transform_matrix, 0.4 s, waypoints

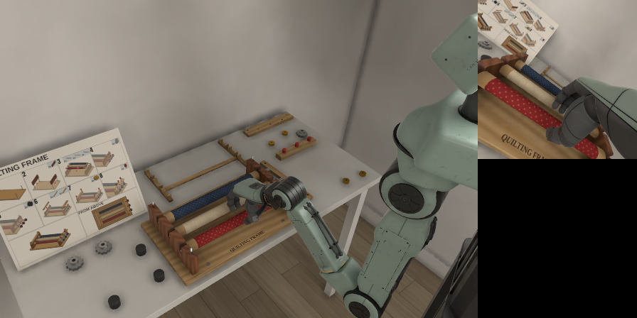R 514 -55 924, 18 -6 -98, 93 -33 19, 42, tips 19 25 148, 31 86 150, 8 87 150, -14 48 80. Base. Camera 55 718 1871, 41 -66 -63, -83 -55 4
matrix: 0.333 0.926 0.180 0.514 0.943 -0.329 -0.055 -0.055 0.008 0.188 -0.982 0.924; gripper: 0.042; thumb: 0.019 0.025 0.148; index: 0.031 0.086 0.150; middle: 0.008 0.087 0.150; ring: -0.014 0.048 0.080
base: 0.000 0.000 0.000

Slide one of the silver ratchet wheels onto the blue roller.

matrix: 0.333 0.926 0.180 0.514 0.943 -0.328 -0.056 -0.055 0.008 0.188 -0.982 0.924; gripper: 0.072; thumb: 0.020 -0.008 0.149; index: 0.022 0.123 0.149; middle: 0.008 0.051 0.098; ring: -0.014 0.048 0.079
